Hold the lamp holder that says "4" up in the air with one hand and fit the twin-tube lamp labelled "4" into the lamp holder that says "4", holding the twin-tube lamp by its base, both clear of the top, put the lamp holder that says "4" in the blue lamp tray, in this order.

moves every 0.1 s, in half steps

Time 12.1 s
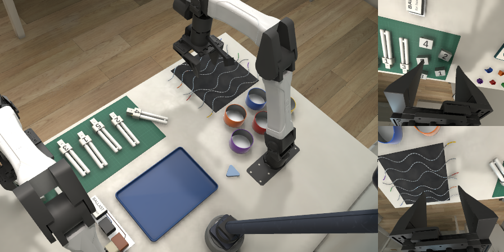C557 R541712437499600500427500432075 L433715335500600501428501431075

R500500500500500500477 L500500500500500500485
R487504494502494501500 L504502501502500501500
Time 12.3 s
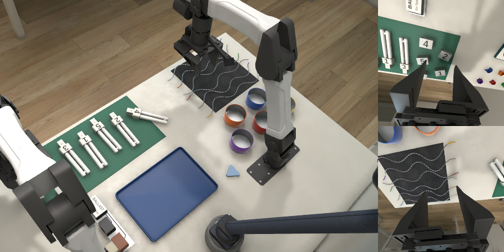C557 R541712437499600500427500431057 L433715335500600501427501431060

R465508486503486505500 L512504502505500507500
R434514473506476508500 L520506504509500511500
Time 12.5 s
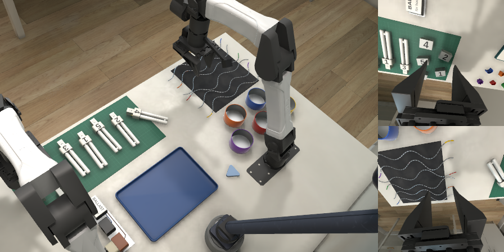C557 R537712436497600501431499428052 L434716336498600503427500431060

R409522459507466511500 L530510507512502513500
R394526449508460512500 L535516508516502516500
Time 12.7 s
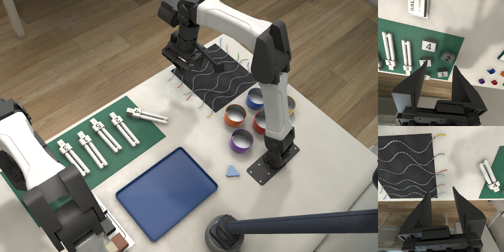C557 R528715431494600503439499421052 L437717336494600507427500432060

R392526442510458513500 L536524507516502516500
R392526435508458515500 L533526504514502514500
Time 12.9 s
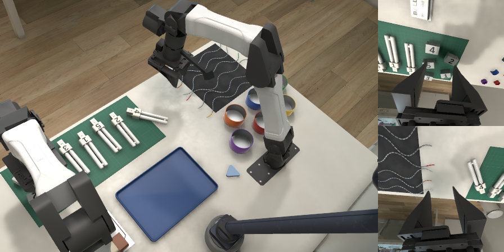C557 R517717426489599505450499413052 L441719337489599512426500433060

R395528429507458514500 L526526504511500512500
R399530425507460514500 L520522501509500511500
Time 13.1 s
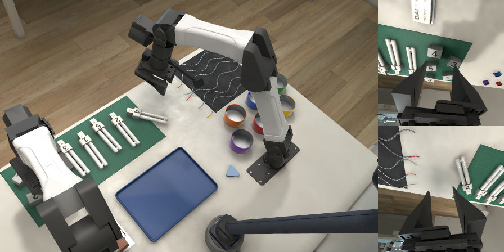C557 R508720419483598505462499407052 L443722337486598515426500433060

R404532421505460512500 L514520502508500506500
R418530430504466511500 L512518502506500505500
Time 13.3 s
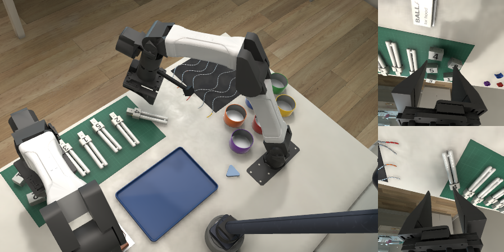C557 R499722412479598505474499404052 L445723337485597518425500433060

R436526449504474508500 L507516501
R457520467503482505500 L506510500502500504500
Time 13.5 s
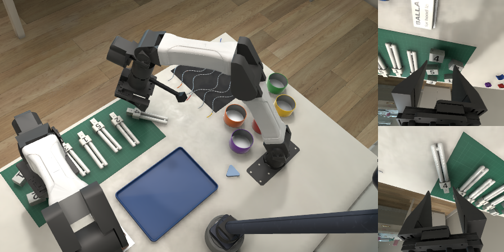C557 R494725408476597504481500402052 L445725337484597519425500433060

R474514481502488504500 L503506500
R488508490
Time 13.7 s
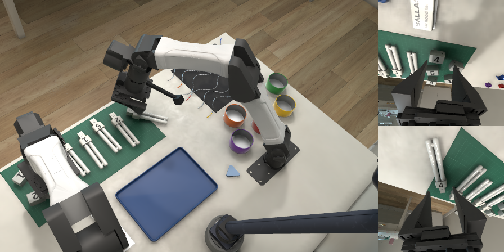C557 R492725406475597504484500401052 L446725337483597519425500434060

L499500502502498501500
hold
hold
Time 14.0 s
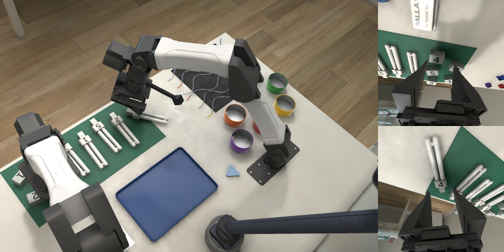C557 R491726406474597504484500401052 L446725337483597519425500434060

R499518502499500504500 L499510507507500504500
R499532504496502507500 L501522514512500505500
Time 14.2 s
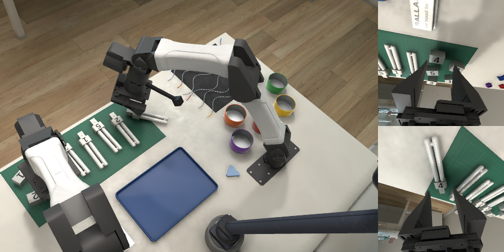C557 R491728406473596504484499401052 L446727338482596521425501434060

R496542505495502509500 L500538516515500504500
R493546505497504510500 L500546516513500503500
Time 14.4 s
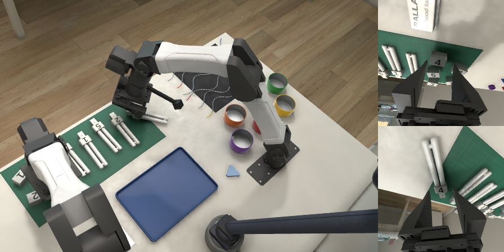C557 R491732407471596502483497402052 L446730339481595525425502434060

R493538502 L500542513509500502500
R494528500 L497530510
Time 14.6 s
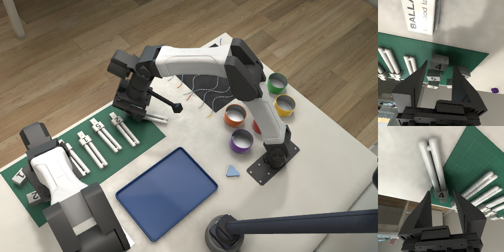C557 R491735407469595503482497402052 L445734340480594527425503434060

R494516500 L499520507503500500500
R497512500 L502514504
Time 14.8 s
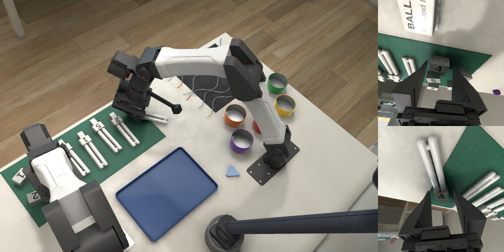C557 R490737407469595503482497402052 L445735340480594528425504434060

hold
hold
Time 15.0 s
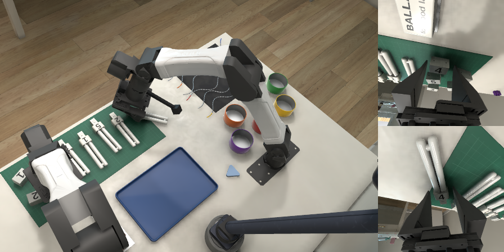C557 R490737407469595503482497402052 L445736340480594528425504434060

hold
R498502499497500500460 L502502504501500498460
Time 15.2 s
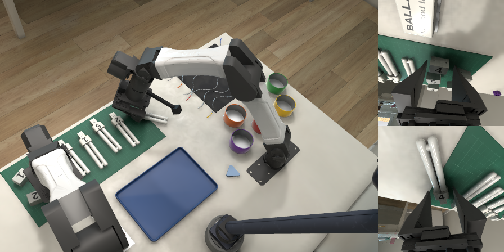C557 R490737407469595503482497402052 L445736340480594528425504434059

R498502499497500500460 L502502504501500498460
R498502499500500500460 L500500503501500498460
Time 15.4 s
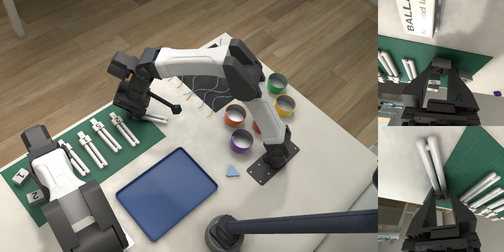C557 R490737407469595502482496402032 L445736340481594528425504434039

R500502500500500500468 L500500503500500500490
L500500503500500500490
L500500503500500500490
hold
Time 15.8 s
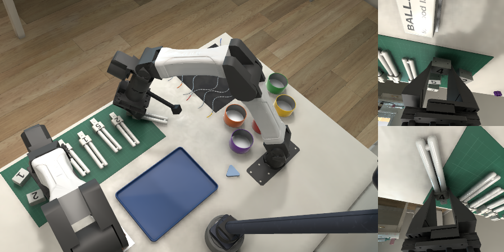C557 R490737407469595502482496402031 L445736341480594528425504434039

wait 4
R494474500499500502500 L500480506503498500500
R486444501499496504500 L500458513504498498500
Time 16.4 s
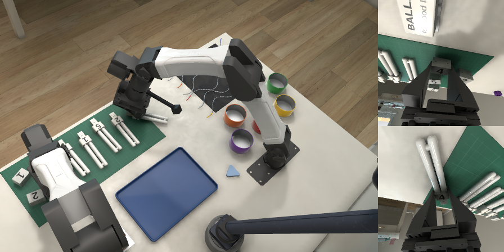C557 R490736407469595502482496402031 L445735341480594528425504434039

R470408501498488514500 L502434528512494495500
R458390504498478524500 L511424543522492492500
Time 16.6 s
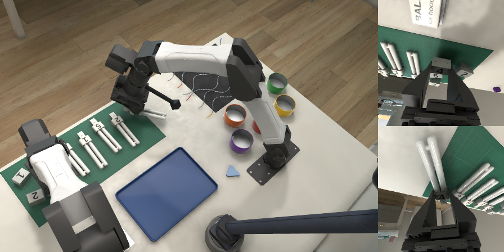C557 R488729407466594501485495401031 L445730343481593530426506433039

R445394506496466536500 L520428556532488487500
R440414506498458543500 L528440560537486484500
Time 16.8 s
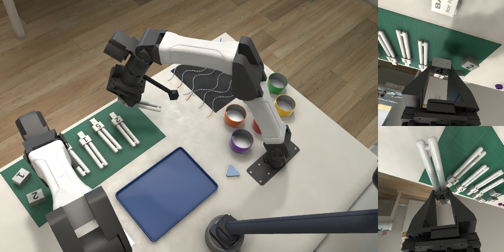C557 R483718408456590496495493400031 L447723348483591538428515432039

R440440506502456547500 L532454564540486481500
R442454506507456550500 L533462567541488480500
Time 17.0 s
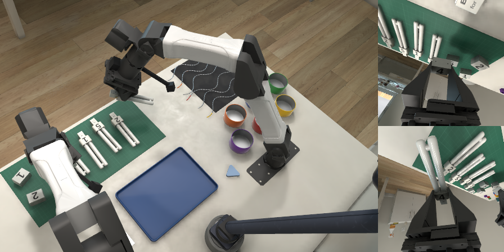C557 R477713408445583489510493401031 L450719353486586548433528431039

R450464507510458550500 L535470564539490478500
R455468507513458550500 L538472561541492477500
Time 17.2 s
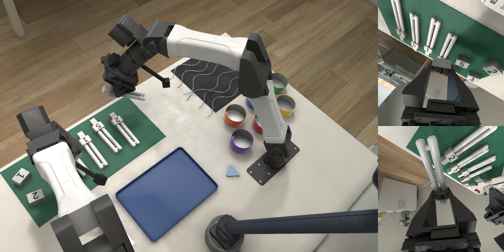C557 R472710409434573483524499403031 L453716359490581558438540433039

R461472503516458553500 L542472556540494474500
R467474501519458552500 L543470552540498474500
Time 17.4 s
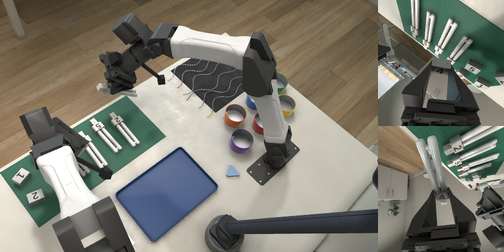C557 R469707409426563477536508407031 L456714364494573568443553438039

R476474498521460552500 L546470544539500473500
R481474497524462552500 L550468540537502471500
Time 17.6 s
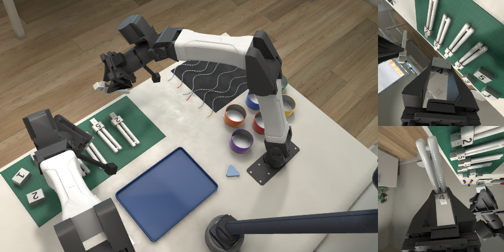C557 R466706409420552470545520413031 L460711369500565576448565445039

R490472494525464550500 L554466530537504469500
R498472490527464552500 L556464521536508467500
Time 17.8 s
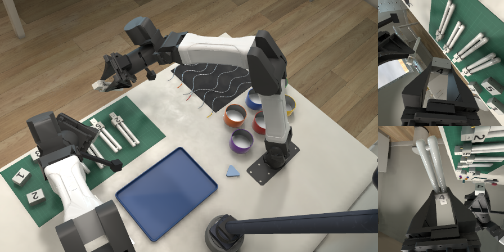C557 R465704409416542465551534421031 L465708372506555583454576453039

R506470487530466551500 L559464513533512467500
R513472482531466553500 L563462506533514467500
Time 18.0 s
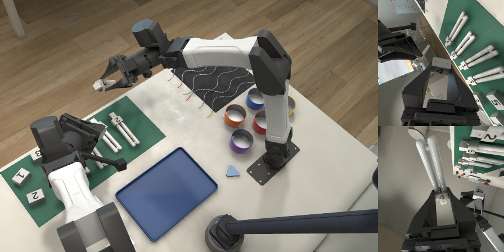C557 R466702408415532459552549430031 L470705373514545588462585463039

R519474477533468551500 L566462496530518468500
R529478472533468551500 L568462487528520466500
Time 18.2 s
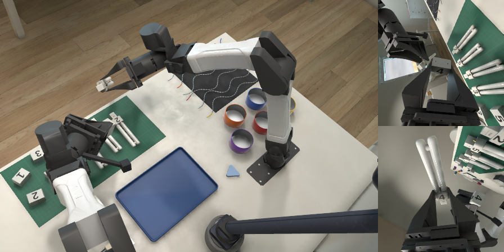C557 R467700406415523453550563441031 L476702373523534591469591473039

R536480467535470551500 L572464477526524467500
R541482464537472552500 L574464468523528470500
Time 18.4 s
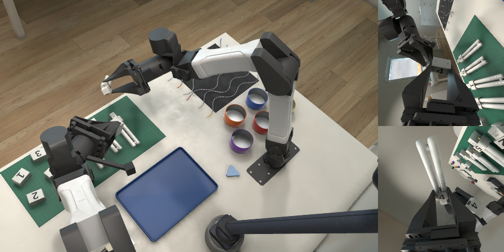C557 R470698403417515447544576453031 L482699371532524592478596483039

R549484458537472552500 L575466458520532470500
R555486450537472552500 L574470453518534473500
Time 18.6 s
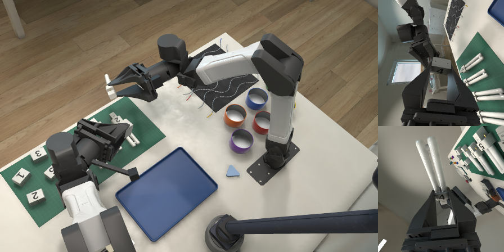C557 R474697399420508441534587465031 L489696368542515589486599491039

R564484439538474551500 L575474445515536473500
R571480432537476549500 L571480447511536478500
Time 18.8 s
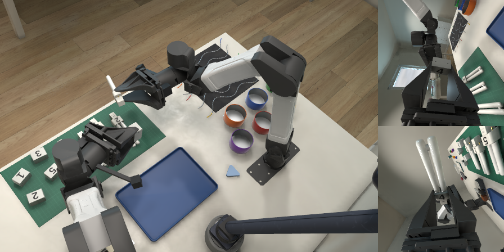C557 R480697394424503435523595478031 L496694363553506585494600497039

R565480432532480543500 L558486460507532482500
R550484435524484533500 L542492478505526488500
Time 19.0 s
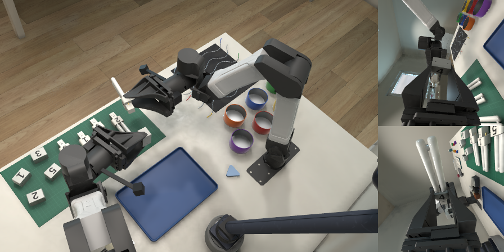C557 R486695388428500430510599490031 L502692359562500579500600500039

R533488452514490520500 L524496494504516493500
R519494469507496511500 L510498503501508496500
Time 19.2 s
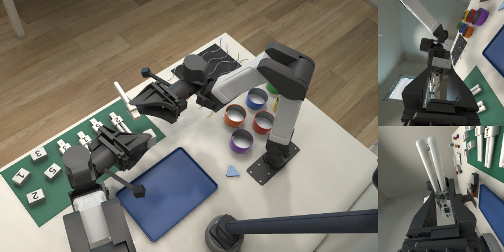C557 R490694383431499428504600495031 L504692358566498575502600501039

hold
hold
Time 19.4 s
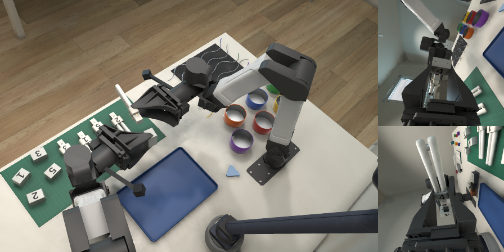C557 R491694381431498427503600495031 L504692359567497575503600501039

R501494498
hold
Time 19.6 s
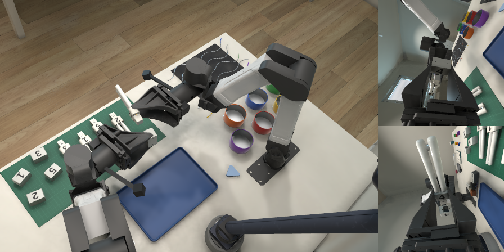C557 R491694381431498427503600495031 L504692359567497574503600501039

hold
hold
R504496495499504502500
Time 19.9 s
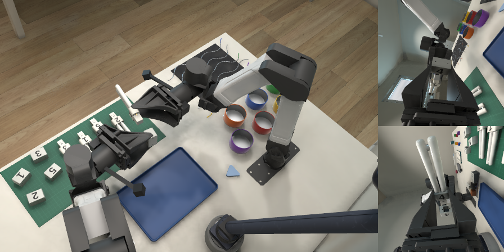C557 R491694381431498427503600495031 L504692359567497574503600501039

R508496491494508498500
R513498485488514495500
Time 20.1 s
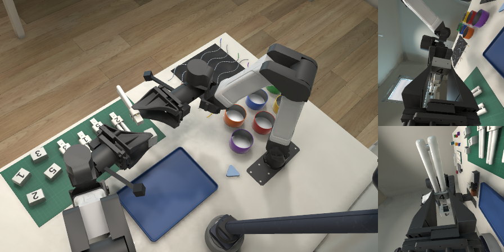C557 R491694380430498429503600494031 L504692359567497574503600501039

R518498479485518493500
R520498473487516494500
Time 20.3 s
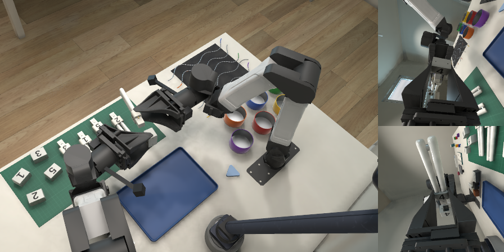C557 R493695378426497433506599489031 L504692359567497574503600501039

R520496473490512497500
R517494477496508499500
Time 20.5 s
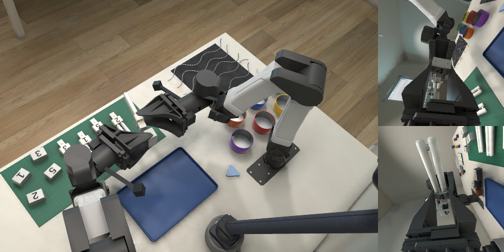C557 R495695376423496436508599485031 L504692359567497574503600501039

R511494483497504500500
hold
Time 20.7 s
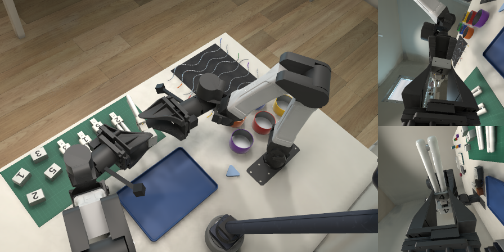C557 R496695374422496437508598484031 L504692359567497574503600501039

hold
hold
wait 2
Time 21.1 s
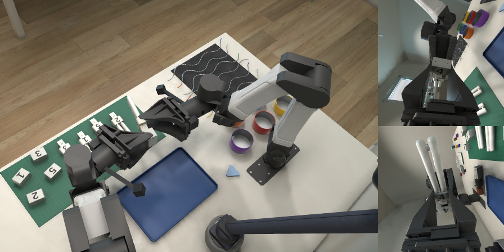C557 R496695373422496437508598483031 L504692359567497574503600501039

R501492498
R503488497
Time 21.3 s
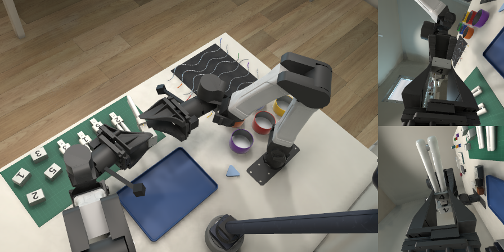C557 R496694373422495437508598484031 L504692359567497574503600501039

R504490495499500502500
R502496494
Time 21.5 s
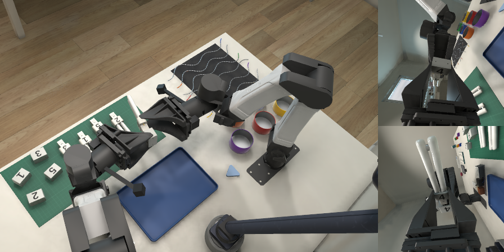C557 R496694373422495437508598483031 L504692359567497574503600501039

R502498494
R504498493
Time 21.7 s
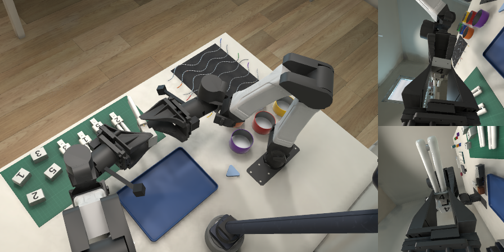C557 R497694372422495438508598483031 L504692359567497574503600501039

R505502494
R507504495
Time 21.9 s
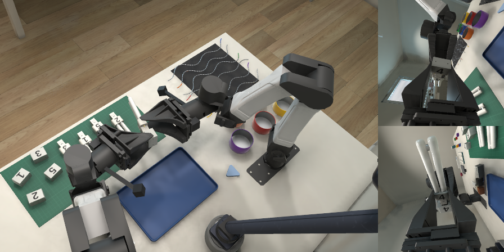C557 R497694372422495438508598483031 L505692359567497574503600501039

R507506498
R508508499
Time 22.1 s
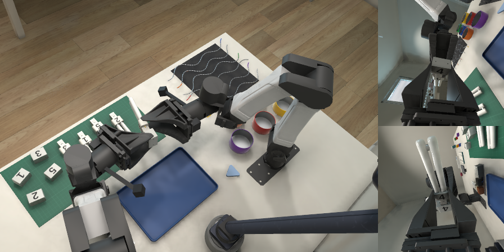C557 R497695372422495438507598483031 L505692359567497574503600501039

R510508498
R510510495500496500500 L497498503
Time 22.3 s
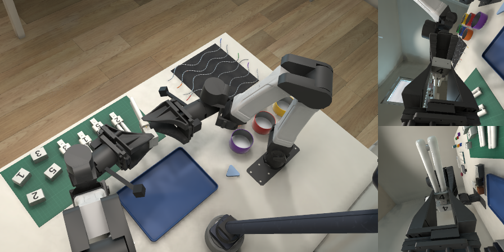C557 R498695372422494438505598483031 L505692359568497574503600501039

R508510491504490501500 L496498505500496500500
R507506485509482502500 L494496508
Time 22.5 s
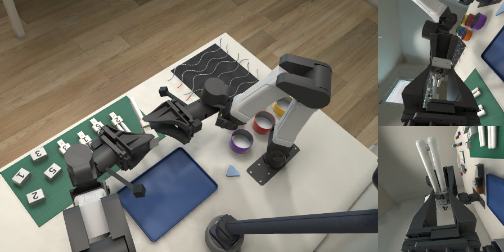C557 R498695372423494437504599485031 L505692359568498573503600500039

R507502480512478505500 L489494509503492500500
R508498475512476505500 L487494512503490500500
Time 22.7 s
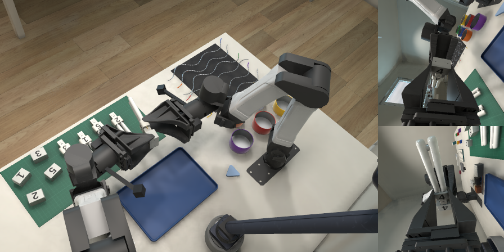C557 R498694371426494433502599489031 L505692359568498573503600500039

R509498468510476503500 L487494515
R508496465510476503500 L486494517503488500500
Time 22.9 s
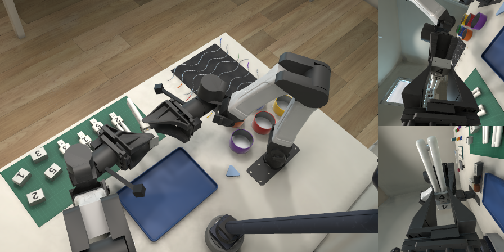C557 R498694370429495430502600492031 L504692359567498574503600500039

R507496470 L486494517
R507496470
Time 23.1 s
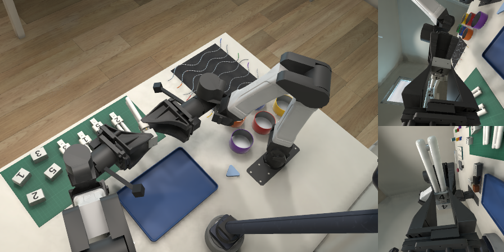C557 R498693369429496429501600493031 L504692359567497574503600501039

hold
hold
hold
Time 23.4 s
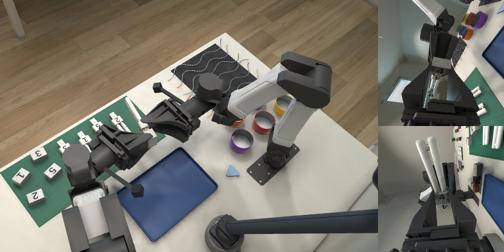C557 R498693369429496429502600493031 L504692359568497574503600501039

R521500463502480501500 L481496523500482500500
R529502451502476501500 L471498531500478500500
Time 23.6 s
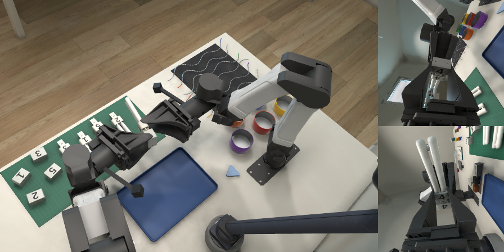C557 R498693369429496429502600493031 L504692359567498574502600501039

R538502440503470500500 L466498540500472497500
R545502431503462500500 L459496549500464497500
